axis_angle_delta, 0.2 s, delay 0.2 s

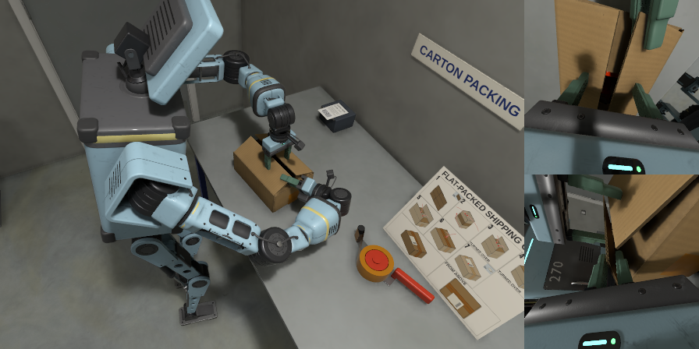R 422 -99 134, -60 78 -16, 44 15 -89, 16. L 420 -17 143, 0 0 -100, -94 -34 0, 76. Base. Camera 100 -817 1066, 20 62 -76, 96 -29 2

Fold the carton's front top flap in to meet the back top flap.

right position: 1.3 -4.1 0.1; rotation: 0.37 -0.93 -0.01 1.4
left position: 0.0 0.0 -0.5; rotation: 0.01 0.95 -0.31 0.4; gripper: 7.6
base: 0.0 0.0 0.0
